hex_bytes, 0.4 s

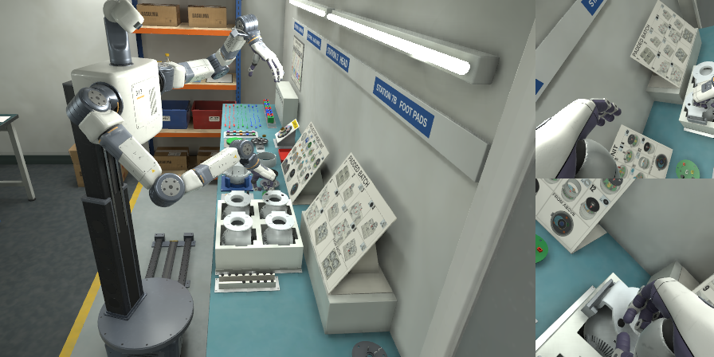R 11 751 1305, -5 100 -1, 96 5 26, 4, tips 17 33 106, 18 61 108, 7 44 74, -10 40 66, -22 39 59. L -5 357 1564, 0 100 0, -81 0 59, 96, tips 15 21 118, 21 -114 119, 4 -115 121, -13 -115 117, -28 -113 96. Base. Camera 929, 2 47 88, 100 -4 0

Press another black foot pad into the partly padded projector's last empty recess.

7FC8068D4800800800F44800800800800800800800800800800800800800800800800800800800800800000800800800800800800800800800800800800800800800800800800
